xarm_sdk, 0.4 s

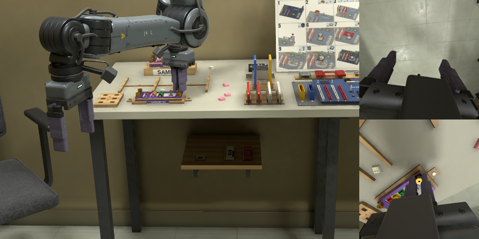R 235 -118 39, 0 0 -100, -98 20 0, 13. L 166 627 169, 0 0 -100, 0 -100 0, 94. Base. Camera -470 1595 616, 36 -87 -35, -93 -37 -5
right.set_servo_cartesian([234.9, -117.6, 39.4, -180.0, 0.1, -101.8])
right.set_gripper_position(115)
left.set_servo_cartesian([166.1, 627.1, 169.0, -180.0, 0.0, 0.0])
left.set_gripper_position(850)
base.move(0.0, 0.0, 0.0)

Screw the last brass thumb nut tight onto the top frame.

right.set_servo_cartesian([235.1, -117.7, 39.4, -180.0, 0.2, -106.0])
right.set_gripper_position(60)
left.set_servo_cartesian([166.1, 626.9, 168.9, -180.0, 0.0, 0.0])
base.move(-0.1, 0.0, 0.0)
